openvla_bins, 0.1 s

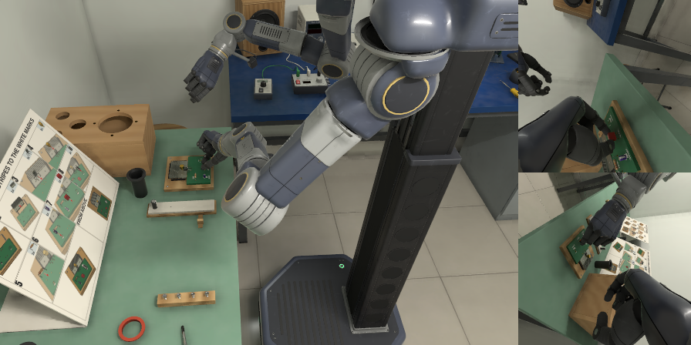R -199 -224 1255, -69 52 51, -1 69 -72, 9, tips 18 30 107, 18 64 108, 7 43 74, -10 40 66, -22 39 60. L -153 -27 1204, -62 59 51, 9 70 -70, 2, tips 15 -34 124, 16 -57 126, 7 -45 62, -10 -43 56, -22 -42 51. Base. Camera 855, 1 -72 -69

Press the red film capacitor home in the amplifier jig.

128 128 128 128 128 128 23 128 128 128 128 128 128 128 128 128 128 128 128 128 128 128 128 129 129 128 128 128 0 128 128 128 128 128 128 128 128 128 128 128 128 128 128 128 128 128 128
